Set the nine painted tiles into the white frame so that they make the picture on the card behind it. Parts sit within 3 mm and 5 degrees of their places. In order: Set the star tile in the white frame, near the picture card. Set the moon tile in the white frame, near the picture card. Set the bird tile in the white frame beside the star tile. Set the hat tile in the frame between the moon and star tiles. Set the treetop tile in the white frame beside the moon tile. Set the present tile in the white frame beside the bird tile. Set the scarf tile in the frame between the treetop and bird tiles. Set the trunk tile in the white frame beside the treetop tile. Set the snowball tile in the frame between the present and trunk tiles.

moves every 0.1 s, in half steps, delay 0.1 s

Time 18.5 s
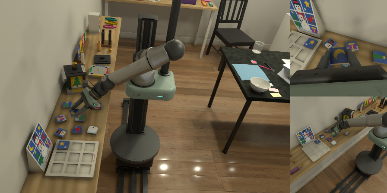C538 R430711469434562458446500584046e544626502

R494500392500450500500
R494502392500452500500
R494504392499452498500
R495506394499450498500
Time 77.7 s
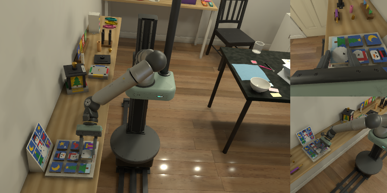C538 R457721420501558419400500498046e526636492

R500518500
R498520501
R498518501
R500514500
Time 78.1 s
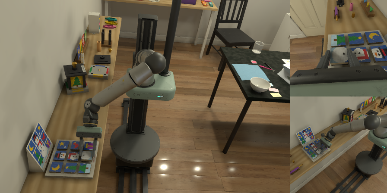C538 R457725420501558419400500498046e526637491

R502510499
R500508500
R500510500
hold
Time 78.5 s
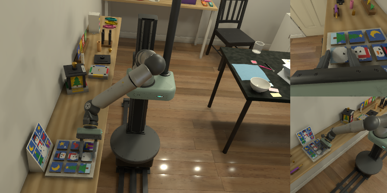C538 R457727420501558419400500498046e525639490

hold
R500500500
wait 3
R500500500500500500510
R500500500500500500505
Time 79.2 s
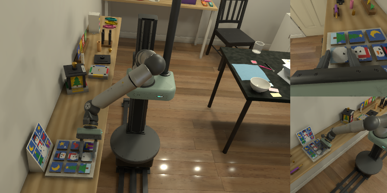C538 R457727420501558419400500498056e525639490

hold
hold
R500496500
R500488500
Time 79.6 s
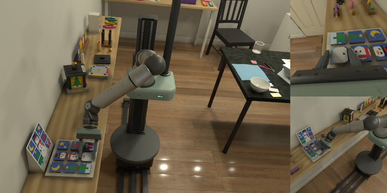C538 R457727420501558419400500498051e525639490

R499474504500500500539
R496452514
R492436532
R484430558
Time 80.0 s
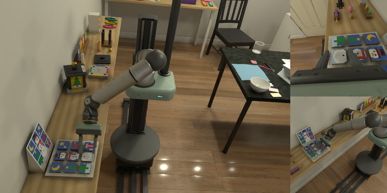C538 R456717424501558419400500499059e526631494

R478434577
R476440589e490446539
R475450593
R477462591
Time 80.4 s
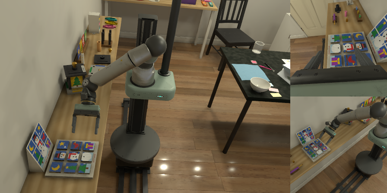C538 R451703443501558419400500499090e524619503

R478474582
R481486568
R486498551
R492508530
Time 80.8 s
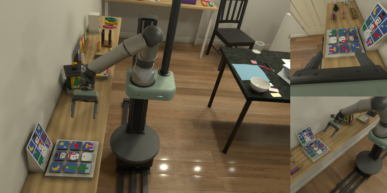C538 R447700457501558418400500499090e520614508

R496510512e495510491
hold
R500502500
hold
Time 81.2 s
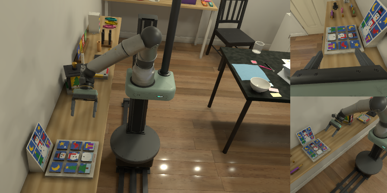C538 R446701460501558419400500498090e519614508

hold
hold
hold
hold
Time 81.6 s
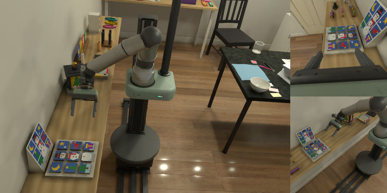C538 R446701460501558419400500498090e519614508

hold
hold
hold
hold
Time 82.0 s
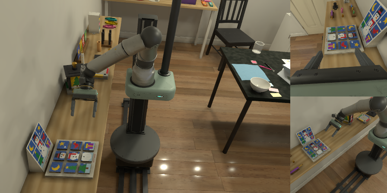C538 R446701460501558419400500498090e519614508

done
